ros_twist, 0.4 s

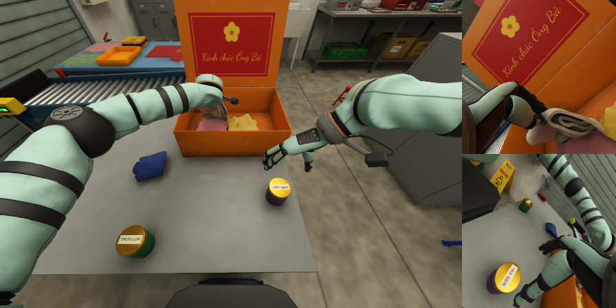R 432 -139 157, 0 0 -100, 10 100 0, 81, tips 13 -11 103, 18 89 104, 3 90 105. L 781 67 131, 41 5 -91, -91 -10 -41, 0, tips 4 -31 104, 18 -40 105, 3 -47 108. Base. Head 0 36. Camera 214 -1 473, 64 0 -77, 0 -100 0

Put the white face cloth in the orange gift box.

right_twist: {linear: {x: 0.000, y: 0.000, z: 0.000}, angular: {x: 0.00, y: 0.00, z: 0.00}}
right_gripper: {position: 0.081}
right_thumb: {thumb_x: 0.000, thumb_y: 0.000, thumb_z: 0.000}
right_index: {index_x: 0.000, index_y: 0.000, index_z: 0.000}
right_middle: {middle_x: 0.000, middle_y: 0.000, middle_z: 0.000}
left_twist: {linear: {x: -0.014, y: 0.000, z: -0.004}, angular: {x: 0.00, y: 0.07, z: 0.00}}
left_gripper: {position: 0.000}
left_thumb: {thumb_x: 0.000, thumb_y: 0.000, thumb_z: 0.000}
left_index: {index_x: 0.000, index_y: 0.000, index_z: 0.000}
left_middle: {middle_x: 0.000, middle_y: 0.000, middle_z: 0.000}
cmd_vel: {linear: {x: 0.000, y: 0.000}, angular: {z: 0.000}}
head: {pan: 0.00, tilt: 0.00}
